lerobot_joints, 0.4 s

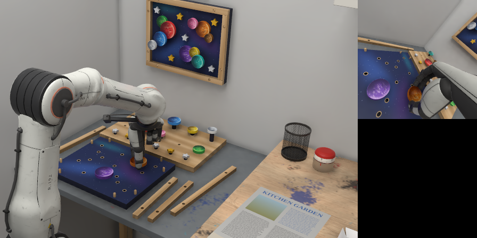R joints -3 5 114 25 42 -72, 593 126 55, -1 -1 -100, 77 64 -1, 46, tips 22 33 176, 33 100 178, 9 101 178, -14 60 80, -31 59 72. Torso joints 340. Base. Camera -470 -688 886, 75 47 -46, 55 -84 3
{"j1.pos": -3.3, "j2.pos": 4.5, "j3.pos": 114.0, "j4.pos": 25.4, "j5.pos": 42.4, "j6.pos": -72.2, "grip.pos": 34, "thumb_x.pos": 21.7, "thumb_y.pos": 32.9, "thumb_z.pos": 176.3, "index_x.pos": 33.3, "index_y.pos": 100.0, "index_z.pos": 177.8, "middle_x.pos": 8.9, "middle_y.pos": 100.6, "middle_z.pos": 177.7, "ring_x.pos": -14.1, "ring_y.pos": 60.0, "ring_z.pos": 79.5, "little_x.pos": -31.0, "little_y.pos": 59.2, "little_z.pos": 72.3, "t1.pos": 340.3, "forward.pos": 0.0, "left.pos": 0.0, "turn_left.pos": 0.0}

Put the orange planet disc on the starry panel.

{"j1.pos": -3.2, "j2.pos": 4.9, "j3.pos": 114.6, "j4.pos": 26.4, "j5.pos": 41.5, "j6.pos": -72.9, "grip.pos": 23, "thumb_x.pos": 22.5, "thumb_y.pos": 43.7, "thumb_z.pos": 174.3, "index_x.pos": 32.6, "index_y.pos": 94.5, "index_z.pos": 176.8, "middle_x.pos": 8.8, "middle_y.pos": 95.4, "middle_z.pos": 176.4, "ring_x.pos": -14.3, "ring_y.pos": 60.4, "ring_z.pos": 79.2, "little_x.pos": -30.5, "little_y.pos": 59.2, "little_z.pos": 72.3, "t1.pos": 340.3, "forward.pos": 0.0, "left.pos": 0.1, "turn_left.pos": 0.0}
